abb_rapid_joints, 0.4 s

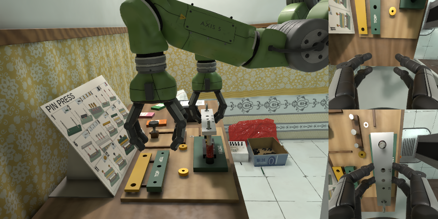R joints -32 -30 60 73 46 -128 -103, 372 -15 137, 1 2 -100, -100 0 -1, 34, tips 18 -25 146, 18 25 146, -18 25 146, -18 -25 146. L joints 11 -11 55 67 58 -146 48, 484 276 196, 0 0 -100, -100 0 0, 52, tips 18 34 147, 18 -34 147, -18 -34 146, -18 34 147. Torso joints 821. Base. Camera 393 753 420, 14 -94 -31, -99 -12 -9
T_ROB_R: MoveAbsJ [-31.7,-29.7,59.9,72.9,46.0,-127.7,-102.8], vmax, fine, tool0;
T_ROB_R: g_MoveTo 33.8;
T_ROB_R: Set_thumb [18.4,-24.8,146.1];
T_ROB_R: Set_index [18.4,24.9,145.9];
T_ROB_R: Set_middle [-18.4,24.8,145.8];
T_ROB_R: Set_ring [-18.4,-24.9,145.8];
T_ROB_L: MoveAbsJ [10.9,-10.6,55.2,67.3,58.3,-145.7,47.6], vmax, fine, tool0;
T_ROB_L: g_MoveTo 52.1;
T_ROB_L: Set_thumb [18.4,34.2,146.7];
T_ROB_L: Set_index [18.4,-33.9,146.8];
T_ROB_L: Set_middle [-18.4,-33.8,146.2];
T_ROB_L: Set_ring [-18.4,34.1,146.6];
Set_torso [821.3];
Set_base [0.0,0.0,0.0];

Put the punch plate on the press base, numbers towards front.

T_ROB_R: MoveAbsJ [-31.7,-27.5,54.5,72.0,42.0,-121.1,-106.8], vmax, fine, tool0;
T_ROB_R: g_MoveTo 18.8;
T_ROB_R: Set_thumb [18.3,-4.0,138.2];
T_ROB_R: Set_index [18.4,-4.9,134.0];
T_ROB_R: Set_middle [-18.4,-3.2,133.9];
T_ROB_R: Set_ring [-18.4,3.9,133.9];
T_ROB_L: g_MoveTo 53.0;
T_ROB_L: Set_thumb [18.4,35.0,146.7];
T_ROB_L: Set_index [18.4,-34.2,146.8];
T_ROB_L: Set_middle [-18.4,-34.1,146.3];
Set_base [0.1,0.0,0.0];
